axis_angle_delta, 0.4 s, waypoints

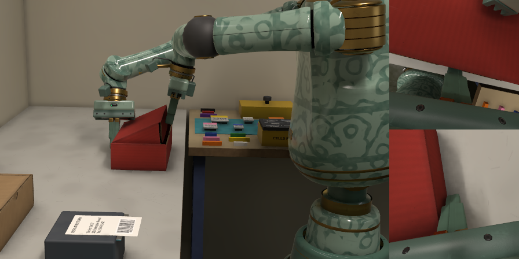R 617 -112 830, -4 41 -91, 100 8 -1, 0. L 464 -119 906, 22 1 -98, 7 -100 0, 0. Base. Camera 335 1368 1260, 4 -97 -25, -100 -5 2

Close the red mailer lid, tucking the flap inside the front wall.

right position: 0.0 0.0 -1.4; rotation: 0.72 -0.25 -0.65 1.0
left position: -0.1 0.1 -1.2; rotation: 0.05 -1.00 0.06 5.7; gripper: 0.0
base: 0.0 0.0 0.0
